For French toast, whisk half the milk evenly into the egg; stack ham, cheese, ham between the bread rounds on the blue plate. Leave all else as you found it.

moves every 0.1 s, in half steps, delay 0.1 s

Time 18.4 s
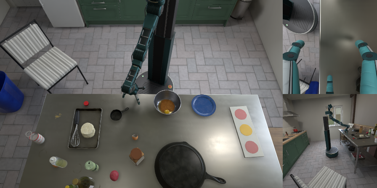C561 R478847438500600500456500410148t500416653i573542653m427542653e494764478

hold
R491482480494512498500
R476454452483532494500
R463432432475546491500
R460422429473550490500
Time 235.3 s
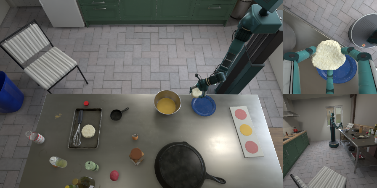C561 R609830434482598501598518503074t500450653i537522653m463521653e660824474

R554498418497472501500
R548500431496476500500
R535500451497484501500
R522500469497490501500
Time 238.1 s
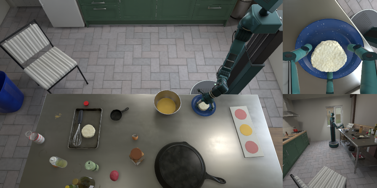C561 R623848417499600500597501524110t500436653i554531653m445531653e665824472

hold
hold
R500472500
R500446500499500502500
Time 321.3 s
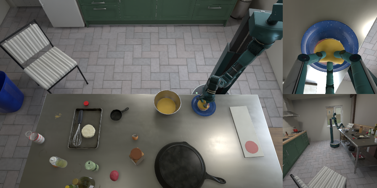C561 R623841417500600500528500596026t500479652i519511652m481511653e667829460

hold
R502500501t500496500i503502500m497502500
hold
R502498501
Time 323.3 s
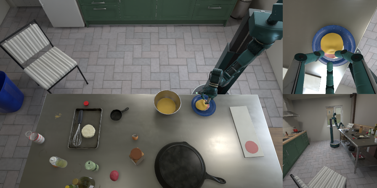C561 R623827417495599484528517595029t500475652i520511651m481511651e663827461

R498494499t500508497i489494496m511494496
Rt500502500i499499500m501499500
Rt500508497i492495496m508495496
Rt500496502i506504503m493504503
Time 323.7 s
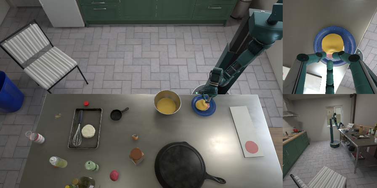C561 R622826417494598482527519594019t500479651i515509650m486508650e663827462

hold
hold
R494520498509500496500t500503501i498499501m502499501
R489542495521500492500t500507500
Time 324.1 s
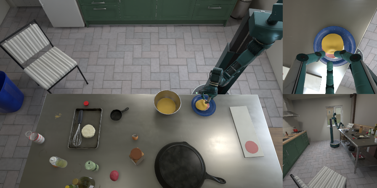C561 R622827417495598482528518594029t500477652i519511652m481511652e663827462

R485552493524500492500t500507500i496498500m504497500
R487550494523500493500t500505500i496497500m505497500
R492540497514500497500t500504500i496498500
R498528499t500501499i499499499m501499499
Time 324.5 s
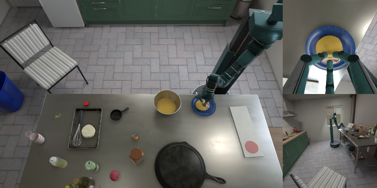C561 R620837416500600499528501596016t500485652i515508653m486508653e663827459

R502522501t500505498i494497497m506497497
R502520501500500500500t500501500i498499500m501499500
R503512502t500502500i497498499m503498499
R510506504t500505498i493496497m507496497
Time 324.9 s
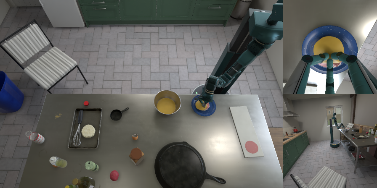C561 R620841416500600500528500596008t500488652i511506651m490506651e665828460

R511502505t500509495i488493493m512493493
R511500505t500498501i502501502m497502502
R508498503
hold
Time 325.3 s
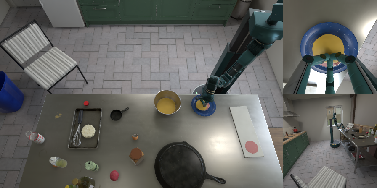C561 R622842417500600499528500596003t500490651i508505651m492505651e667829461

R503500499t500498501
hold
R500500500
hold
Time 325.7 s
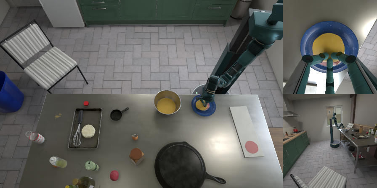C561 R622842417500600500528500596008t500487652i510506652m489506652e667829461

hold
hold
R500502500
R502504501
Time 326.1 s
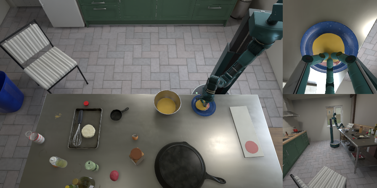C561 R622842417500600499528500596008t500487652i510506652m489506652e667829461

R506504502
R508502503
R510500504
R510500504
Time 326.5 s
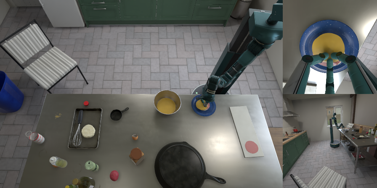C561 R623842417500600499528500596008t500487652i510506652m489506652e668830461

R508500503
R506502502
hold
hold
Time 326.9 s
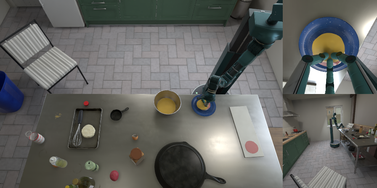C561 R625842418500600499528500596008t500487652i510506652m489506652e669830462

Rt500500501
Ri501501501m499501501
hold
hold
